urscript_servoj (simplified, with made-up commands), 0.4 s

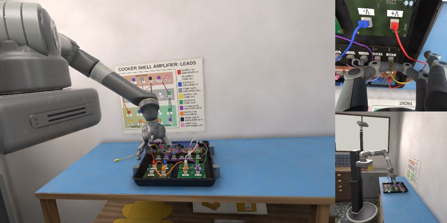R joints -52 81 -52 109 -51 -58 15, 602 84 54, 26 10 -96, -37 93 -1, 4, tips 0 -15 159, 30 95 176, 0 13 161, -30 95 177. Torso joints 984. Base. Camera -128 -424 437, 85 50 -19, 49 -87 -8
servoj([-0.9094, 1.4148, -0.9155, 1.8999, -0.8820, -1.0086, 0.2685])
rq_move(248)
set_thumb([0.000, -0.015, 0.159])
set_index([0.030, 0.095, 0.176])
set_middle([0.000, 0.013, 0.161])
set_ring([-0.030, 0.095, 0.177])
set_torso([0.984])
set_base([0.000, 0.000, 0.0000])

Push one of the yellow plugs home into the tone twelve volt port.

servoj([-0.9034, 1.4191, -0.9166, 1.8731, -0.9395, -1.0031, 0.3167])
rq_move(255)
set_thumb([0.000, -0.004, 0.151])
set_index([0.030, 0.094, 0.176])
set_middle([0.000, -0.005, 0.150])
set_base([0.000, 0.000, 0.0002])
